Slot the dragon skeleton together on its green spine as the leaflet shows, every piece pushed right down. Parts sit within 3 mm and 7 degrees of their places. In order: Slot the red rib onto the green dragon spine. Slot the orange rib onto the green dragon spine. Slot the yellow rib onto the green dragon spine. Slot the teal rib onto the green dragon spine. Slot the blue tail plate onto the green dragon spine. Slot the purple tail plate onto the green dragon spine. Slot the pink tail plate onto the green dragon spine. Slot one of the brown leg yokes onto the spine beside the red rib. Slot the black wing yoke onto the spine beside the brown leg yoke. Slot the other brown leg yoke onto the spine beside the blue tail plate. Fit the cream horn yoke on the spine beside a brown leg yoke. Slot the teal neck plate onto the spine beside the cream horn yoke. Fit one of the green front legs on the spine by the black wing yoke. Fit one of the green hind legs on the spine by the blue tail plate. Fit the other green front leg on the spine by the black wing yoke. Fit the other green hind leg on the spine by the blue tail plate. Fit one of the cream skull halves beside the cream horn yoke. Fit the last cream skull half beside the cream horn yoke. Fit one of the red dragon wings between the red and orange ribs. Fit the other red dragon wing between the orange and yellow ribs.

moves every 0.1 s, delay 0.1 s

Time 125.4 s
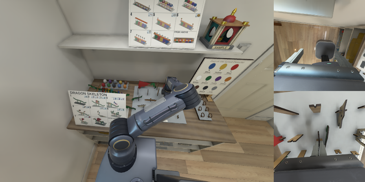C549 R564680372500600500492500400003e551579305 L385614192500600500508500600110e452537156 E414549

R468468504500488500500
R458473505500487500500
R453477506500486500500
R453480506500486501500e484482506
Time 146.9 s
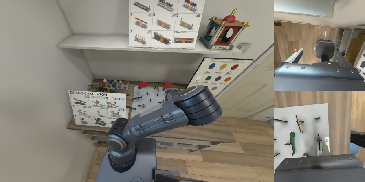C549 R563672333517599499492500400016e540557281 L385614192500600500508500600110e452537156 E414549

hold
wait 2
R499500501
hold
hold
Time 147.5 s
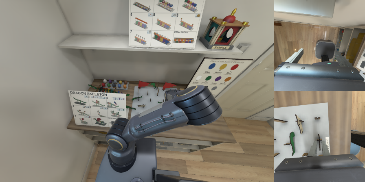C549 R563673333517599499492500400016e540558281 L385614192500600500508500600110e452537156 E414549

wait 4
R499509500
R499518500500501499500
R500522500
R500520500
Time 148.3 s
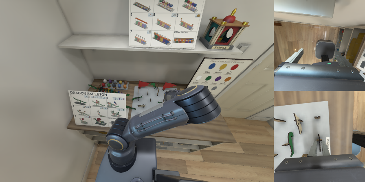C549 R563675333517599499491500400016e542560284 L385614192500600500508500600110e452537156 E414549

R500513500
R500506500
R500502499
hold
